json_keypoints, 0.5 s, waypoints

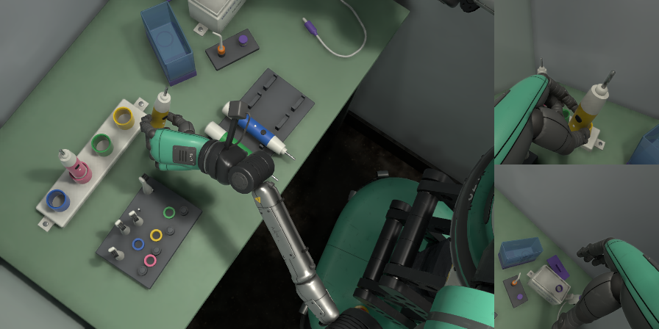R 575 -224 354, 0 0 -100, 100 0 0, 96, tips 15 -12 123, 21 106 124, 4 106 125, -13 107 122, -28 104 102. L 634 52 157, 58 -47 -66, -77 -58 -26, 13, tips 15 -27 124, 15 -64 125, 7 -45 62, -10 -42 56, -22 -42 51. Base. Camera 344 348 1309, 9 -24 -97, -91 -42 2
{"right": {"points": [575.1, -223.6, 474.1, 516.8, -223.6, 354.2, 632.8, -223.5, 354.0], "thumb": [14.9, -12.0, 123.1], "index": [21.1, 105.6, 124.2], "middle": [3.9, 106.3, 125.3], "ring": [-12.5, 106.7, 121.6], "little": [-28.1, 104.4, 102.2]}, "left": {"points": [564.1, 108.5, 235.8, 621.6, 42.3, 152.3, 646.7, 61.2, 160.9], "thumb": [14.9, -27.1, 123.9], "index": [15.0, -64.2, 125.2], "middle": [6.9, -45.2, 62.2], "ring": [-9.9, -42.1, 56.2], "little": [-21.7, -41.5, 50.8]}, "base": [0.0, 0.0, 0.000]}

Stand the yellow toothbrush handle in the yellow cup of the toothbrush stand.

{"right": {"points": [575.0, -223.6, 474.1, 516.8, -223.6, 354.2, 632.8, -223.5, 353.9]}, "left": {"points": [595.2, 135.4, 234.6, 670.7, 71.2, 166.2, 682.1, 87.7, 166.2], "thumb": [16.0, -40.4, 120.4], "index": [17.0, -51.2, 120.9], "middle": [6.9, -44.4, 62.7], "ring": [-10.4, -41.6, 56.8], "little": [-21.0, -40.8, 51.3]}, "base": [0.1, 0.0, 0.000]}
